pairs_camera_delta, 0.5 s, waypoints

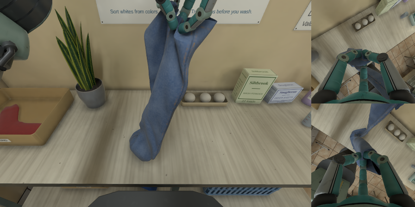R 47 -151 262, -15 47 87, 99 2 16, 2, tips 0 -11 145, 9 1 147, -6 3 147. L 47 -274 399, 39 46 80, 92 -25 -30, 1, tips 0 5 146, 4 -7 146, -13 -5 144. Base. Head 0 42. Camera 1449, 0 -74 -67

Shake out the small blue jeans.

R: position x=+0 y=-1 z=+0 grip=+37 thumb thumb_x=+0 thumb_y=+27 thumb_z=-18 index index_x=-37 index_y=-17 index_z=-34 middle middle_x=+36 middle_y=-21 middle_z=-36 | L: position x=+0 y=+0 z=+0 rotation rx=+0.0 ry=+0.0 rz=+0.1 grip=+35 thumb thumb_x=+0 thumb_y=-29 thumb_z=-22 index index_x=-33 index_y=+23 index_z=-34 middle middle_x=+30 middle_y=+15 middle_z=-24 | base forward=+0 left=+0 turn_left=+0.0
